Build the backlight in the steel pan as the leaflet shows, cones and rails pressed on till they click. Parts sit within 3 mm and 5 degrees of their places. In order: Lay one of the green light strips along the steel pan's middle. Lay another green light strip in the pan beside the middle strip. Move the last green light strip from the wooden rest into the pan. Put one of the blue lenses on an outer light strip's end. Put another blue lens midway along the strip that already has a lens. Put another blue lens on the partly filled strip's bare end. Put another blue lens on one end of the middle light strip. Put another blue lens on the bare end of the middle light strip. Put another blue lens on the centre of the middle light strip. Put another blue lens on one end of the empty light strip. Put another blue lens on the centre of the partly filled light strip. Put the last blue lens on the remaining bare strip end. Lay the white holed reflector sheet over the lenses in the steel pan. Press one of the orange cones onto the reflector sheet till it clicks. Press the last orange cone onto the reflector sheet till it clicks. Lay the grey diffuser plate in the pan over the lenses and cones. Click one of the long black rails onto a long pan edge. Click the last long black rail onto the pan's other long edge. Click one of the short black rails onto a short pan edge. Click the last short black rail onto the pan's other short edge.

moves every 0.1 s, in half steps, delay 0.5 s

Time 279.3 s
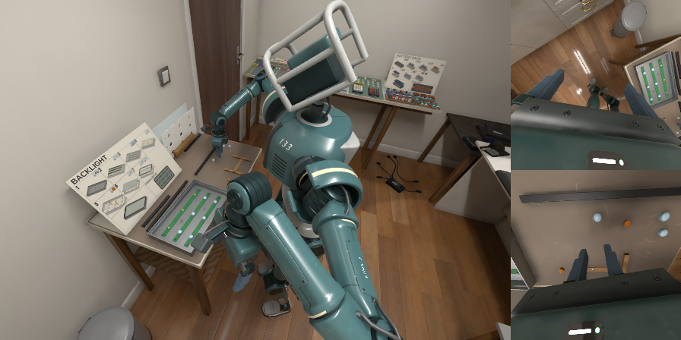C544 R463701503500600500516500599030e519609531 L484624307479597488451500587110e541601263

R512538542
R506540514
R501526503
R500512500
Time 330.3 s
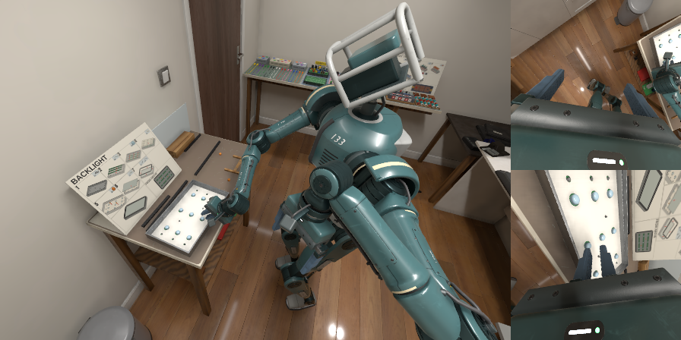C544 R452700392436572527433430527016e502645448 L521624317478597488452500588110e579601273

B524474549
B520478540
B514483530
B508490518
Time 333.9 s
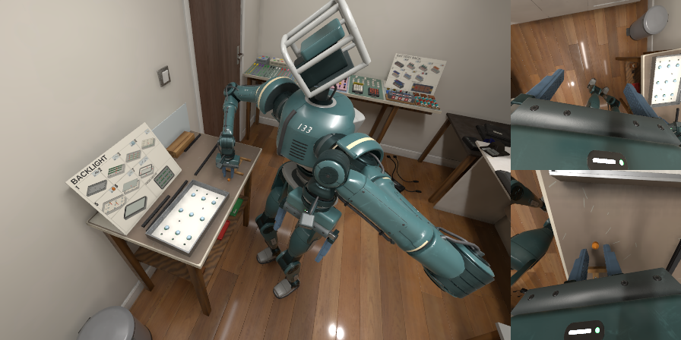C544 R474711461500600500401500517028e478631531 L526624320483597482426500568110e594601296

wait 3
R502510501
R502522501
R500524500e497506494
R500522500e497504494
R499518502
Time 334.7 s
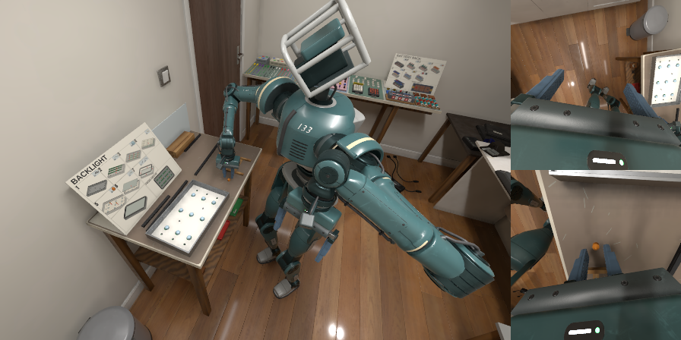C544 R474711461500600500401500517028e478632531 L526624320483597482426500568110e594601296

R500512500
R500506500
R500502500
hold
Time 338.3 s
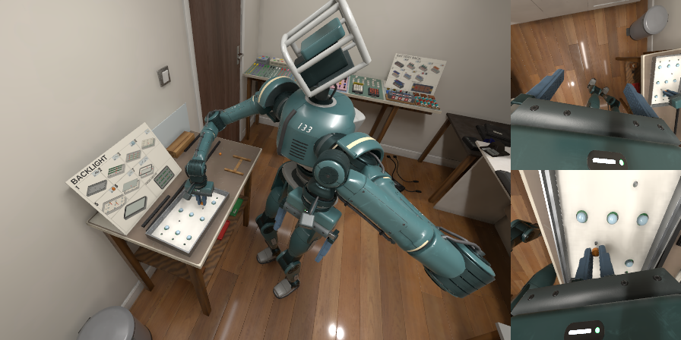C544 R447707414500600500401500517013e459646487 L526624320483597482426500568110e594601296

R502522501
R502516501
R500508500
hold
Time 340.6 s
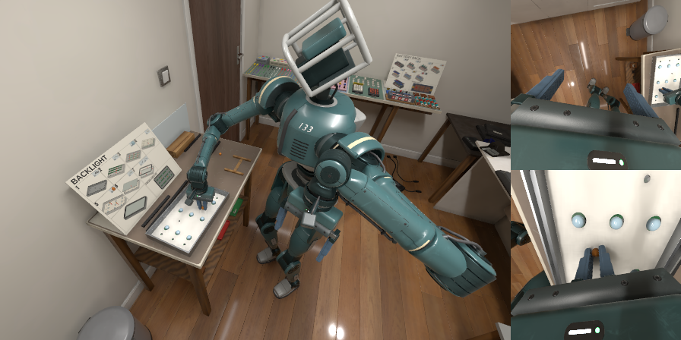C544 R447716414500600500401500517013e461649486 L526625320483597482426500567110e594601296

R501502498502500501515
hold
hold
R502502501
R502488501
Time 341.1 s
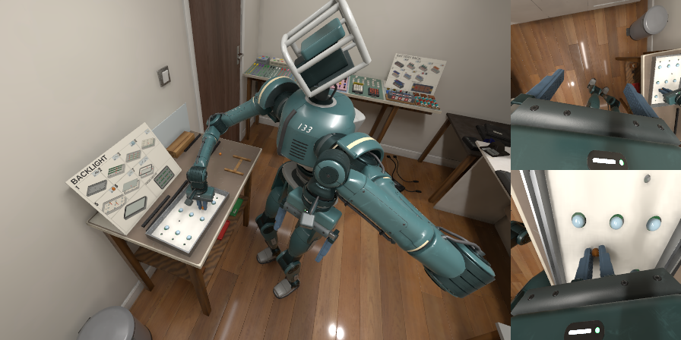C544 R447716414500600500401500517013e461649486 L526624320483597482426500568110e594601296

R502462501
R499442515
R502438547
R505450580
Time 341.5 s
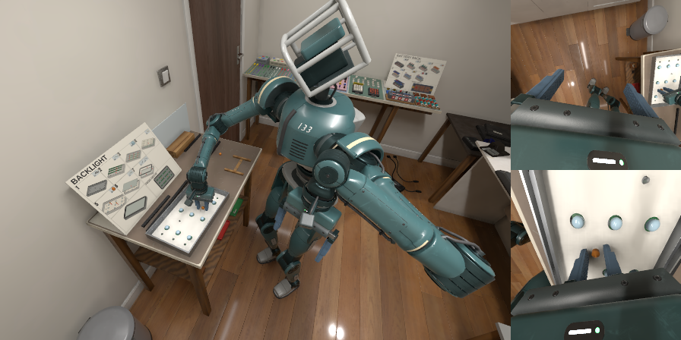C544 R447715413500600501401500517027e461649485 L526624320483597482426500568110e594601296

R507476606
R510494618
R511500619
R511502619
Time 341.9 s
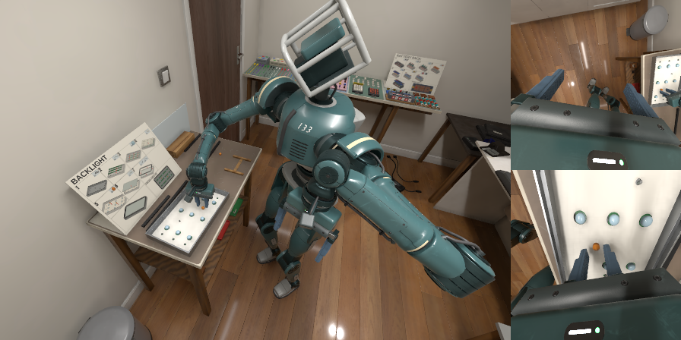C544 R448705418500600501401500516028e460645491 L526624320483597482426500568110e594601296

R509502620
R509500620
R511500621
R511500619
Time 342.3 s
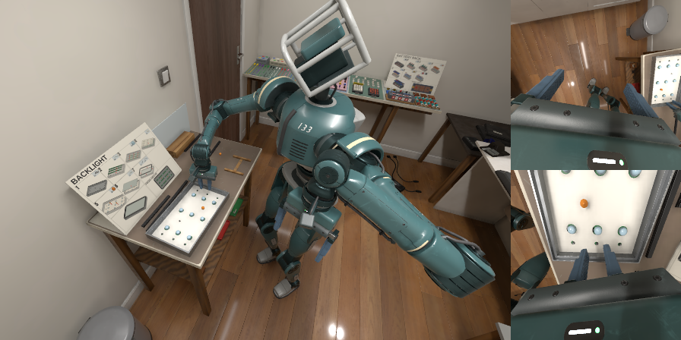C544 R450702439499600501401499516028e466638514 L526624320483597482426500568110e594601296

R511500621
R511500619
R511500621501500498500
R511506617
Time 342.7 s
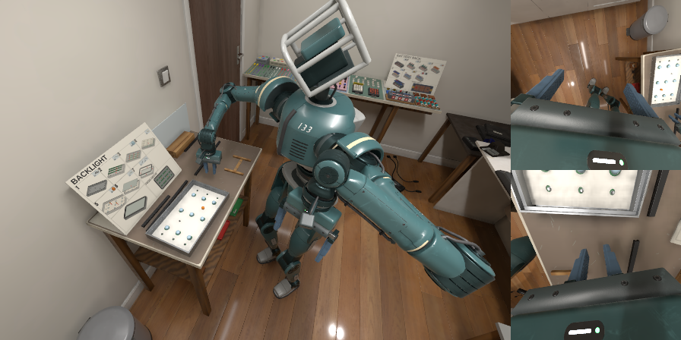C544 R453701465499600501401499517028e479624534 L526624320483597482426500568110e594601296

R510516605e540452514
R508526583
R503536545
R502540517
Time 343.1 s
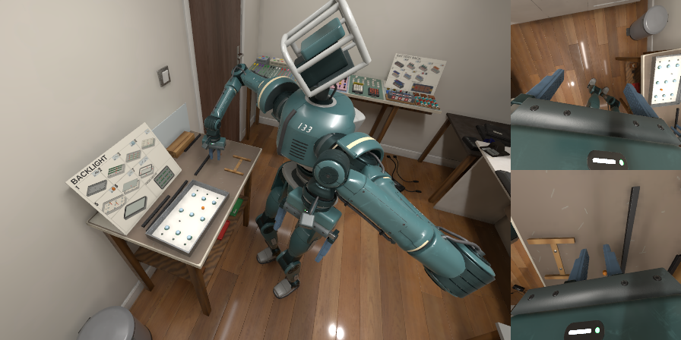C544 R456701495500600501401500517028e493605545 L526624320483597482426500568110e594601296

R501528503
R500514500
hold
R500502500
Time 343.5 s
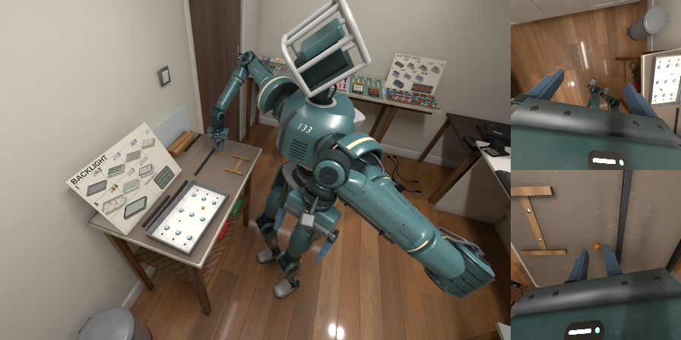C544 R458705512500600501401499517028e498599546 L526624320483597482426500568110e594601296

hold
R500500500
hold
hold
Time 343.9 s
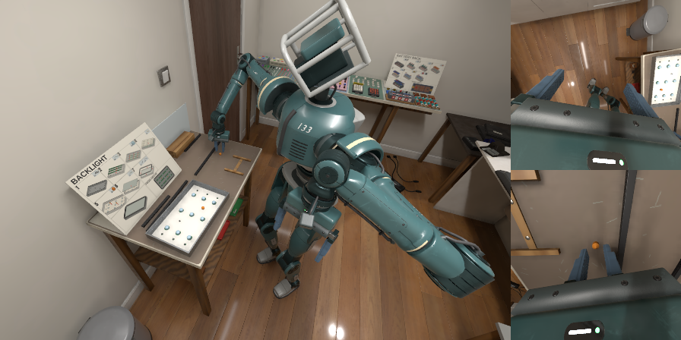C544 R458710513500600501401500517028e496601546 L526624320483597482426500568110e594601296

R498510499
R500522500
R500526500
R501522498
R503516499
R502512501497500501500
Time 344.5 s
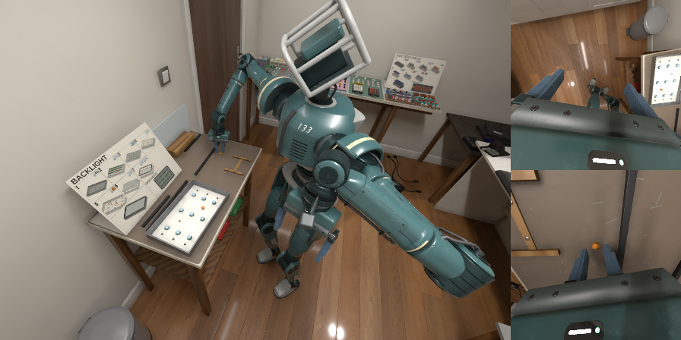C544 R458711513500600501401499517028e496602546 L526624320483597482426500568110e594601296

hold
R500502500500500500500
hold
R498500499
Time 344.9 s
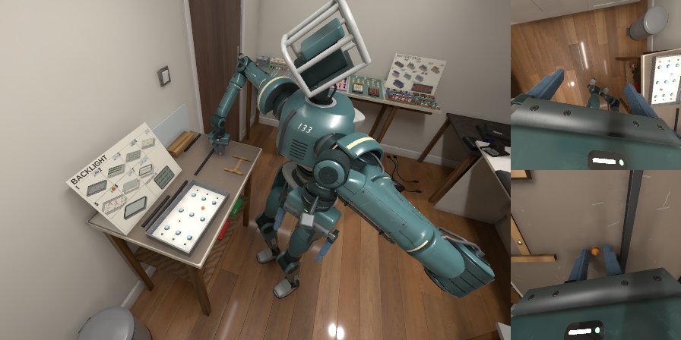C544 R458716513500600501401500517028e494605545 L526624320483597482426500568110e594601296

R498500499500500500472
hold
hold
hold
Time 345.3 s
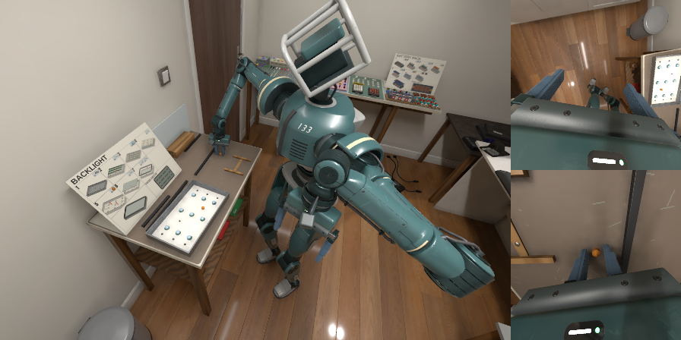C544 R458717513499600500401499517028e494605545 L526624320483597482426500568110e594601296

hold
hold
hold
hold
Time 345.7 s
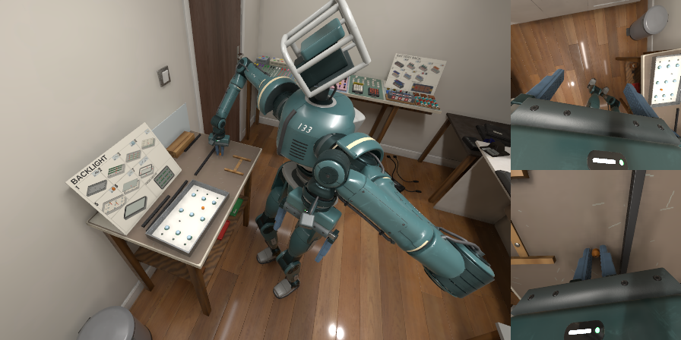C544 R458717512499600500401499517013e493605545 L526624320483597482426500568110e594601296

R499470502
R497438496
R494424469
R484432440
R474458409
R468486386
R465500377
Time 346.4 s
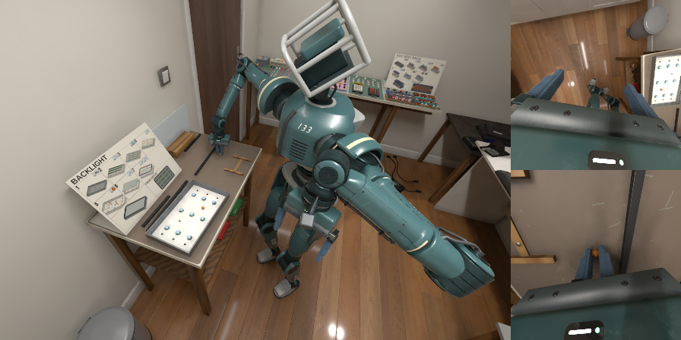C544 R458713513499600500401499517012e496601546 L525624320483597482426500568110e594601296

R465502375
R466500376
R468500377e432576428
R466500376499500502500e432566414
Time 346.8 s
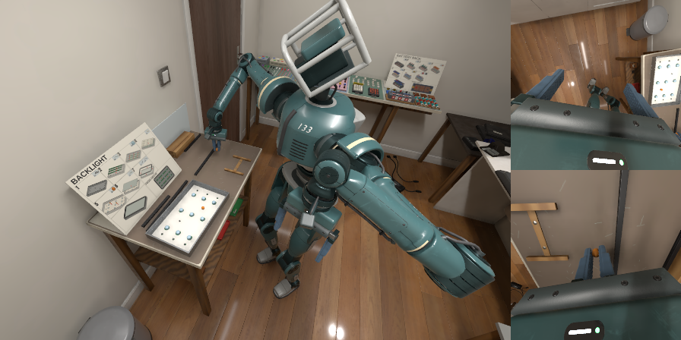C544 R454701497500600500401500517012e491607544 L526624320483597482426500568110e594601296

R468500377
R468500377
R468500377
R466500376
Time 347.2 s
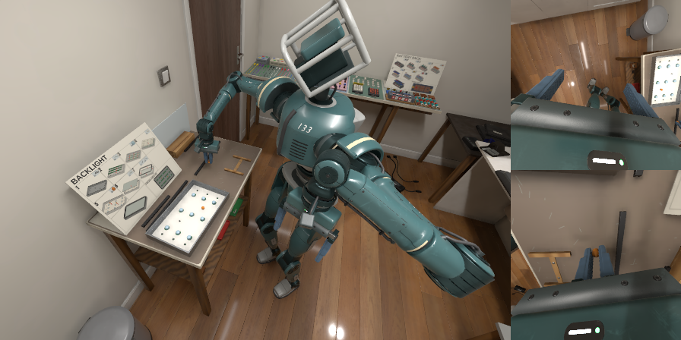C544 R445701467500600500401500517012e476626531 L526624320483597482426500568110e594601296

R468500377
R469500375
R468500377
R469500384
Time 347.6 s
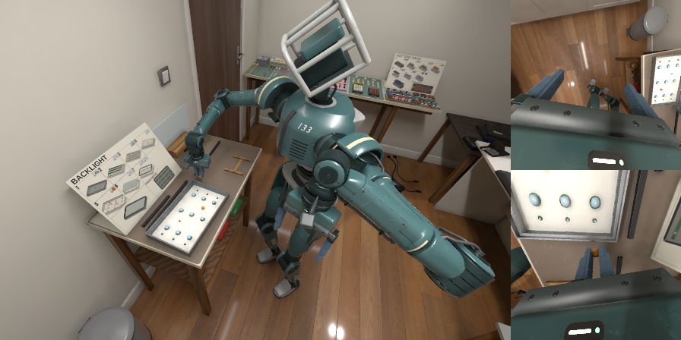C544 R438701444500600500401500517012e463638509 L526624320483597482426500568110e594601296

R473502393
R481514424
R488528458
R493526483
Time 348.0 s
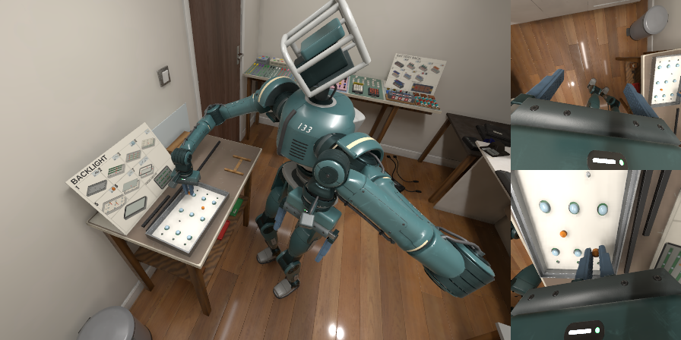C544 R429701414500600500401500517012e457642483 L526624320483597482426500567110e594601296

R497516496500500500500
R500508500
R502504501
R500502500
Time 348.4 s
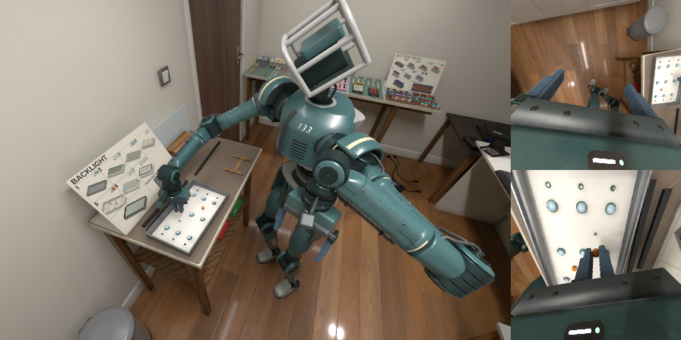C544 R424704397500600500401500517012e457642464 L526624320483597482426500568110e594601296

hold
R500500500
hold
hold
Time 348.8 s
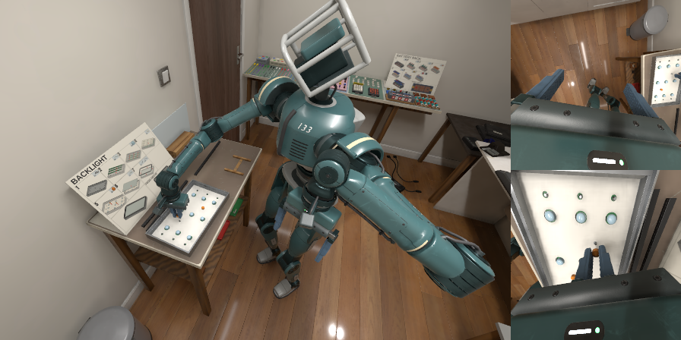C544 R424707396500600500401500517012e458643462 L526624320483597482426500568110e594601296

R500514500
R500528500
R500532500e504506493
R500528500
R500520500498500499500
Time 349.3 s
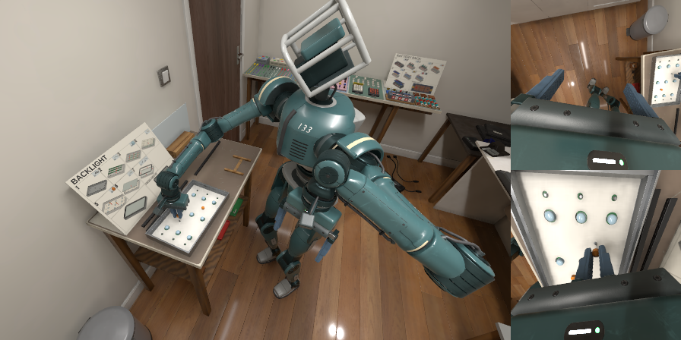C544 R424707396500600500401500517012e458643462 L526624320483597482426500568110e594601296

R501514498
R500508500
hold
R500500500
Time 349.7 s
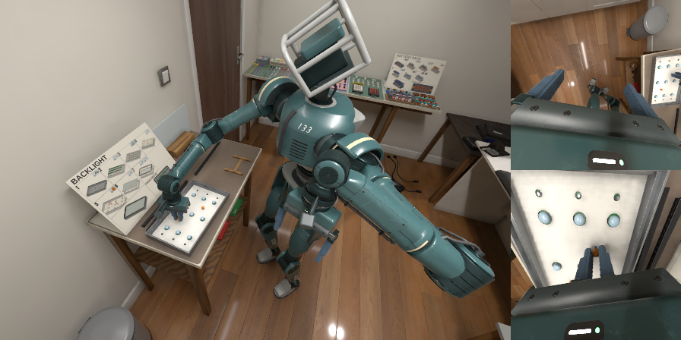C544 R424713396500600500401500517012e458644461 L526624320483597482426500568110e594601296

hold
R500500500
R500506500
R500510500
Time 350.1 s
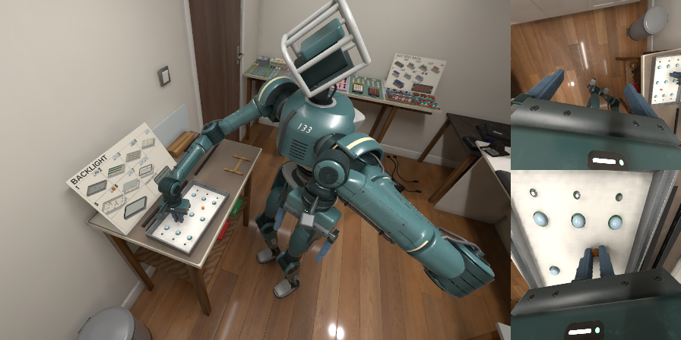C544 R424715396501600499401501517012e459645461 L526624320483597482426500568110e594601296

R500516500
R500522500
R502526501
R502532501
R502538501
R502540501
R503540504
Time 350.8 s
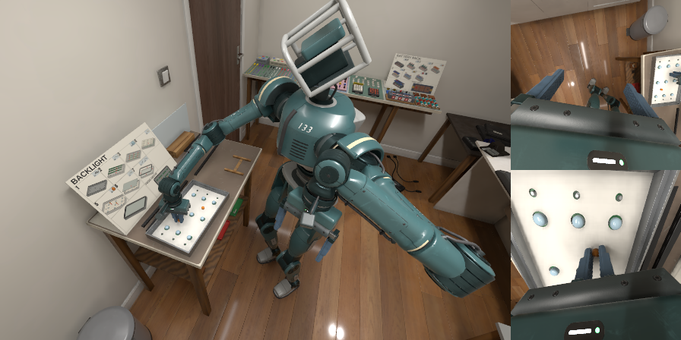C544 R424715396500600499401501517012e459645460 L526624320483597482426500568110e594601296

hold
hold
R502536501
R502520501
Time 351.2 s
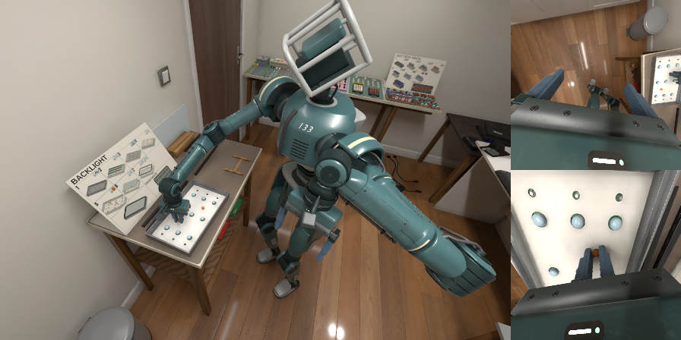C544 R424715396500600499401500517013e460645459 L526624320483597482426500568110e594601296

R501504498
R501500498
hold
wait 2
R499500497500500500515
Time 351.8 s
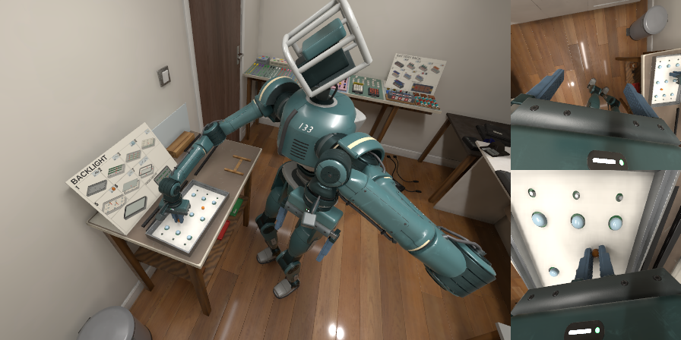C544 R424715396500600499401500517012e459645460 L526625320483597482426500567110e594601296

hold
R500500500
hold
R499496502
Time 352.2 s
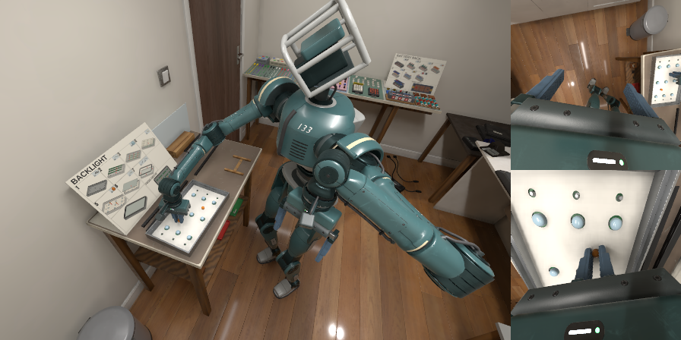C544 R424715396500600499401501517012e459645460 L526624320483597482426500568110e594601296

R500472500
R498444504500504500500
R494428524500518500500
R487430550501534498500
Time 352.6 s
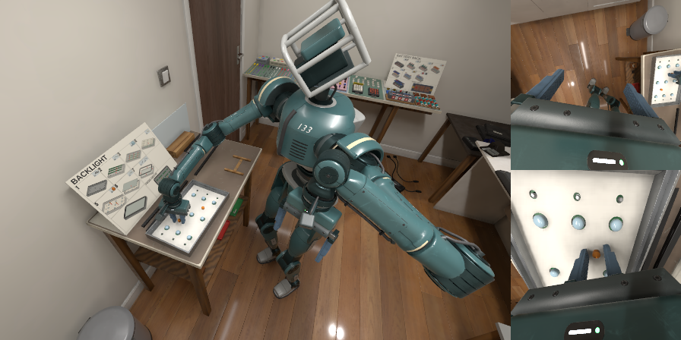C544 R424715396500600499401500517027e459645460 L526624320483597482426500568110e594601296

R479444573499552497500
R477460590497564496500
R476470596498568495500e497490587
R477470594500570496500
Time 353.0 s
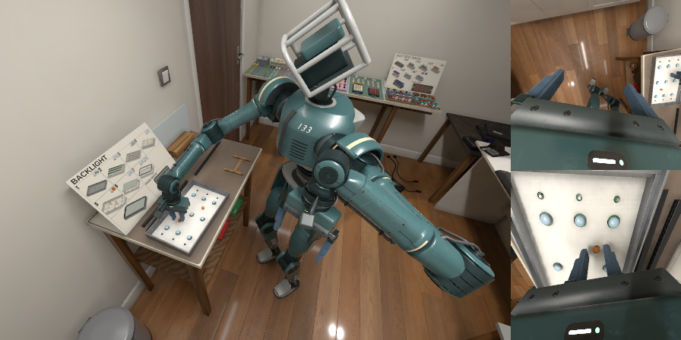C544 R424707397500600499402500520027e457642465 L526624320483597482426500568110e594601296

R476470596500570496500
R475470598499570497500
R474470597499570497500
R475470593500568496500
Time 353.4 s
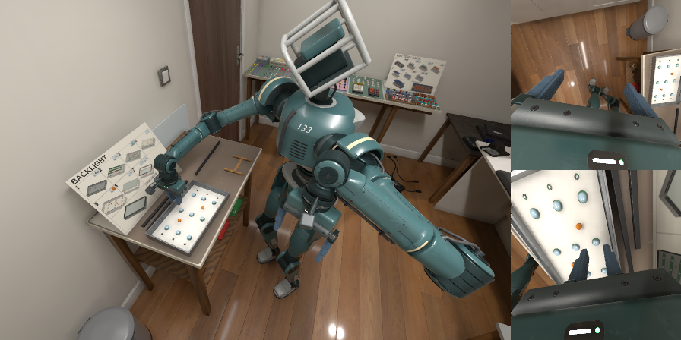C544 R420695414501600498418502557027e455640482 L526624320483597482426500568110e594601296

R474468597500570496500
R475470598499570497500
R476470596499570497500e520472560
R474470595499570497500
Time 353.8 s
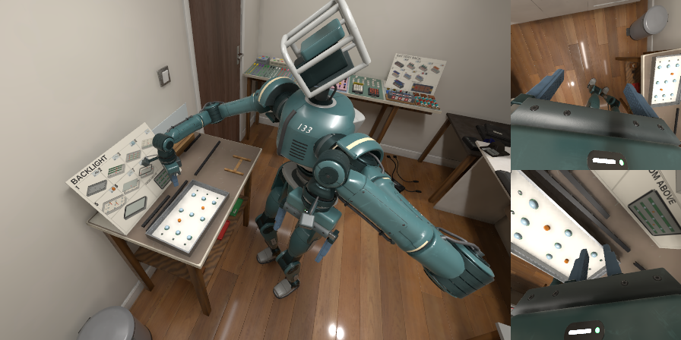C544 R415688435502600496458505591027e458638499 L526624320483597482426500568110e594601296

R472468596500570500500
R473470594501568503500
R472470596501568503500
R472472596501568503500
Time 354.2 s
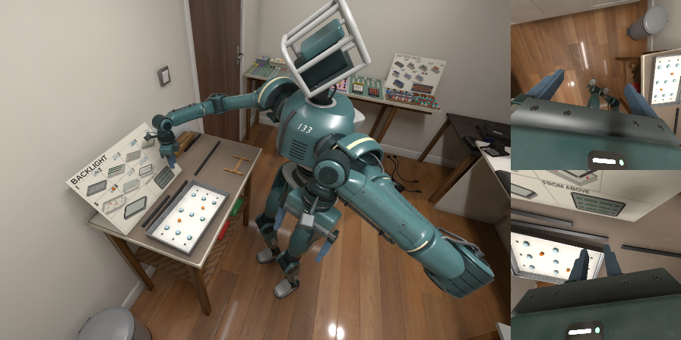C544 R410681458502600494516506598027e463633513 L526624320483597482426500568110e594601296

R474470597501570503500
R474470595501568503500
R472470596501568503500
R471470598501570503500
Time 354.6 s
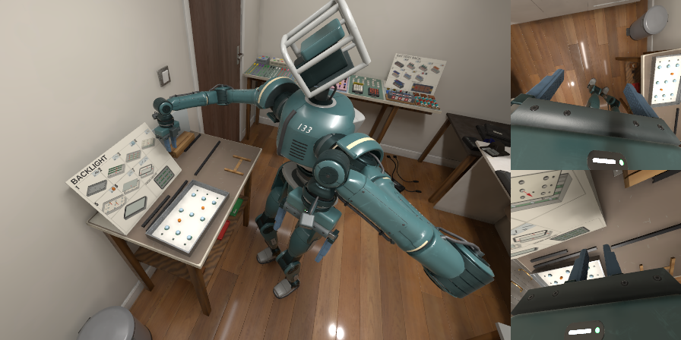C544 R405674477498600493558507581027e468628523 L526624320483597482426500568110e594601296

R473470599501570503500
R474470595501566503500
R475472591501564503500
R477478583503558504500e488484493
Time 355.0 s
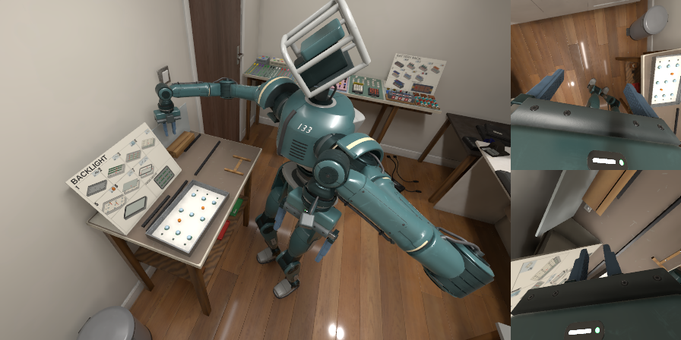C544 R400668498494600496591508541027e472623528 L526624320483597482426500568110e594601296

R483498557502540501500
R490516531502522501500
R496522512
R500514504502502501500
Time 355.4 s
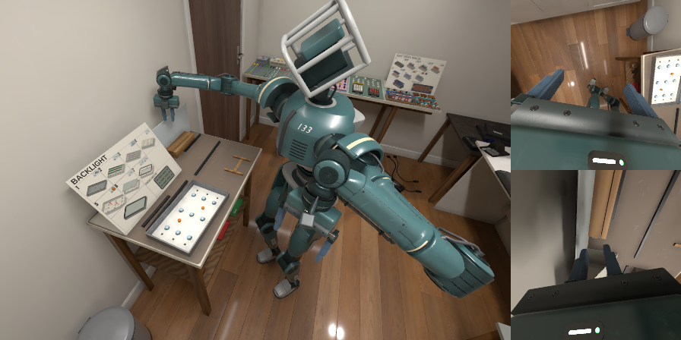C544 R394660522490600500598510484027e472620529 L526624320483597482426500568110e594601296

R500508500
hold
hold
hold
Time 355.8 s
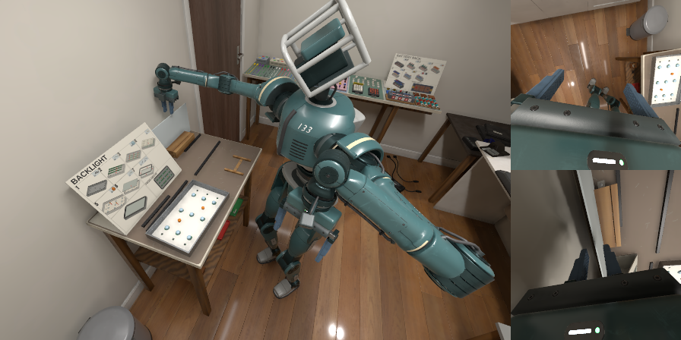C544 R391661530490599503593510464027e471619528 L526624320483597482426500568110e594601296

R500514500
R500526500
R499532502
R499530502
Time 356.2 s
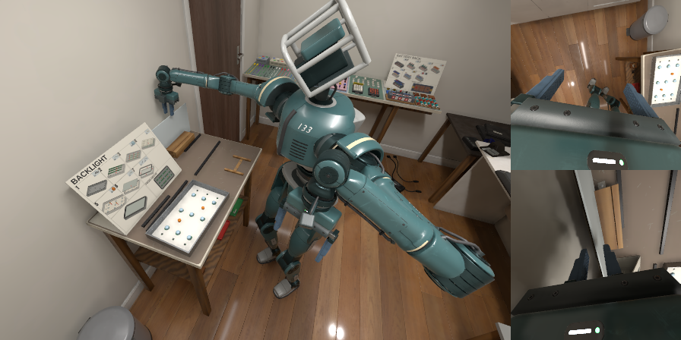C544 R391663531490599503593511464027e471620528 L526624320483597482426500568110e594601296

R502524501
R500516500
R500510500
hold
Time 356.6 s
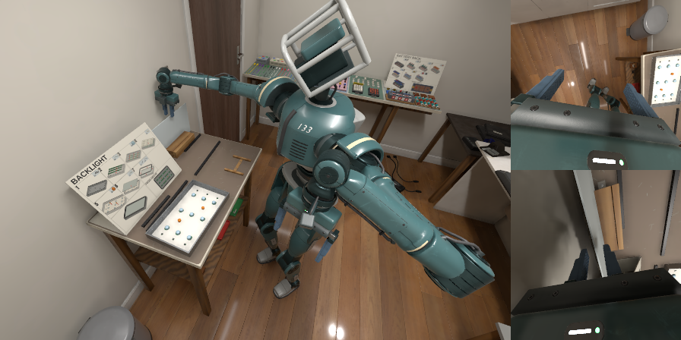C544 R391667531490599503593511464027e471621528 L526624320483597482426500568110e594601296

hold
hold
R500498500500500500472
hold
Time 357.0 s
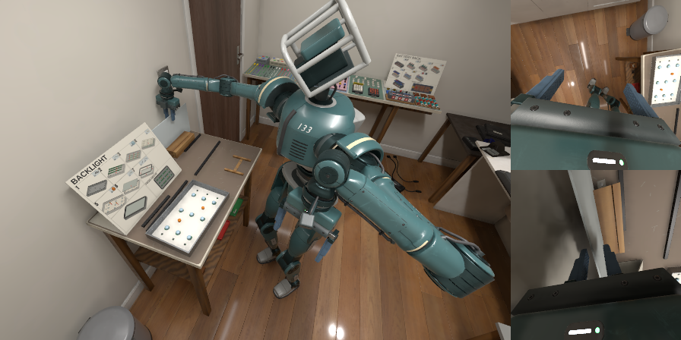C544 R391672531490599503593511464027e471622528 L526624320483597482426500568110e594601296

hold
hold
hold
hold
hold
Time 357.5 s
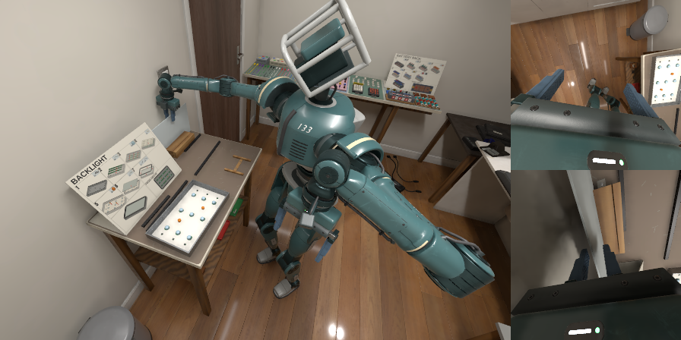C544 R391672531490599503593511464013e471622528 L526624320483597482426500568110e594601296

hold
R497484501
R497464501
R496442500
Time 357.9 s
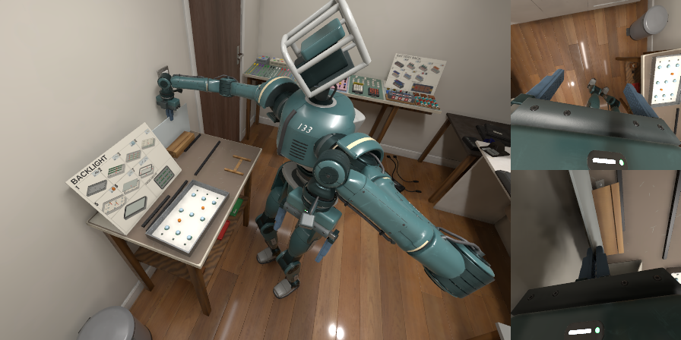C544 R392672531491600503593509464004e471622527 L526624320483597482426500568110e594601296

R496434498
R496430498
R501428498
R536452487
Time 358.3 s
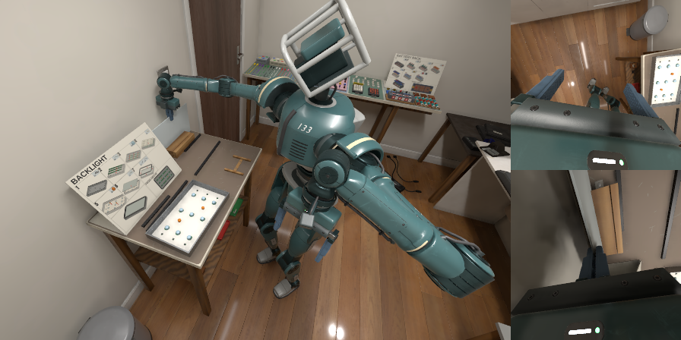C544 R392671531493600502593507464003e471622527 L525624320483597482426500568110e594601296

R568476475
R588496467
R600504460
R609508456
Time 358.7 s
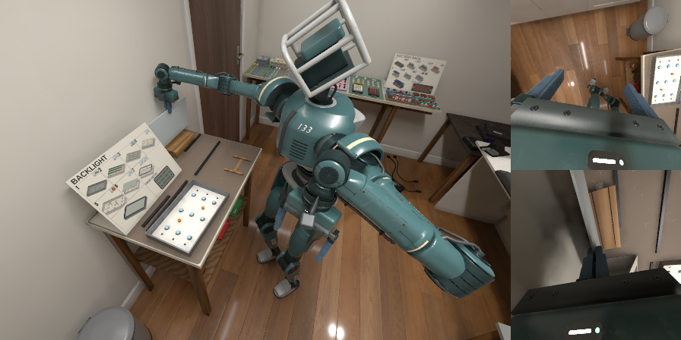C544 R392655530490599503593511464002e470618528 L525624320483597482426500568110e594601296

R612508455e580416540
R595508462e565436523
R571506472e547458514
R540504485e524478506
